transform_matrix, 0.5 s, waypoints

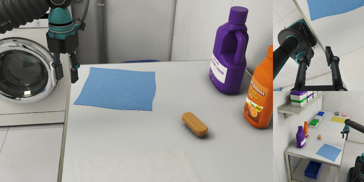R 94 -394 952, -1 0 -100, -44 -90 0, 36. Camera -672 -487 1396, 83 -12 -55, -13 -99 2
matrix: 0.898 -0.440 -0.006 0.094 -0.440 -0.898 0.004 -0.394 -0.007 -0.001 -1.000 0.952; gripper: 0.036

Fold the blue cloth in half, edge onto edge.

matrix: 0.489 -0.872 0.000 0.258 -0.872 -0.489 -0.002 -0.429 0.002 0.001 -1.000 0.915
